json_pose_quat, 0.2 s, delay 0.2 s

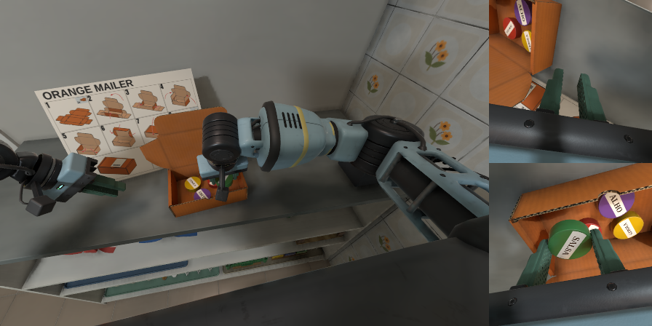R 486 -25 85, 30 2 -95, -7 100 0, 50. L 483 247 115, 17 -52 -84, -7 84 -53, 20. Base. Head -12 48. Camera 162 -16 506, 65 -14 -75, -21 -98 0
{"right": {"position": [0.486, -0.025, 0.085], "rotation": [0.151, -0.036, 0.988, 0.003], "gripper": 0.050}, "left": {"position": [0.483, 0.247, 0.115], "rotation": [0.074, -0.057, 0.957, -0.274], "gripper": 0.020}, "base": [0.000, 0.000, 0.000], "head": [-0.207, 0.843]}

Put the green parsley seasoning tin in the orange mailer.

{"right": {"position": [0.487, -0.026, 0.051], "gripper": 0.038}, "left": {"position": [0.489, 0.245, 0.116], "rotation": [0.056, -0.076, 0.953, -0.289], "gripper": 0.010}}
